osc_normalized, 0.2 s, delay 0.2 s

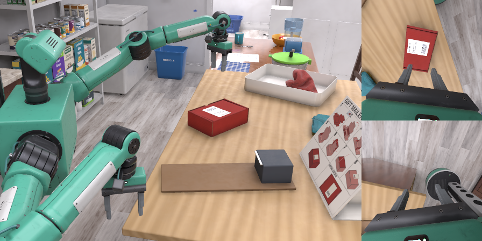R 327 -406 163, 0 0 -100, -100 -8 0, 72. L 753 444 279, -1 0 -100, -56 83 1, 51. Base. Camera 355 -1291 838, 12 90 -42, 99 -13 1

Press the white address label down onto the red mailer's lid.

done
